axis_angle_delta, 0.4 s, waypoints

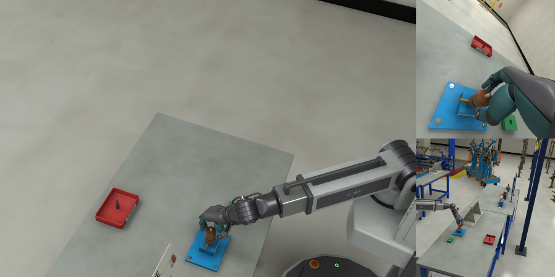R 536 378 928, -1 -1 -100, 98 -20 -1, 45, tips 15 17 122, 24 78 123, 6 78 123, -9 29 73, -18 31 65. Camera 158 1344 2378, 29 -66 -70, -88 -47 8

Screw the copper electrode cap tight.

position: 0.0 -0.1 0.1; rotation: 0.02 0.00 1.00 47.9; gripper: 4.5; thumb: 0.0 0.0 0.0; index: 0.0 0.0 0.0; middle: 0.0 0.0 0.0; ring: 0.0 0.1 0.4; little: 0.0 0.1 0.6
